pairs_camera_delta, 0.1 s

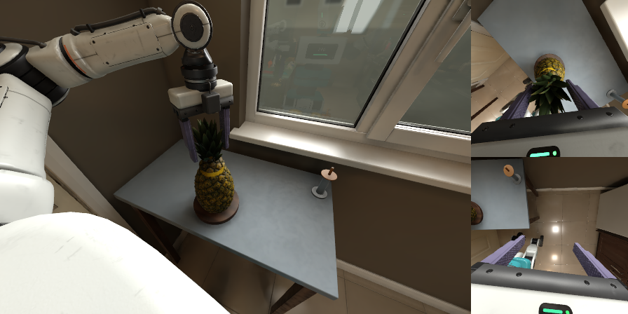R 417 56 104, 0 76 64, 84 35 -41, 128. L -70 -20 430, 0 77 64, 80 -39 46, 86. Base. Head 33 40. Camera 524, 0 -77 -64

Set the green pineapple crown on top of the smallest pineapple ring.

R: position x=+0 y=+0 z=+0 | L: position x=+0 y=+7 z=+6 rotation rx=+0.0 ry=-0.4 rz=-0.3 grip=-3
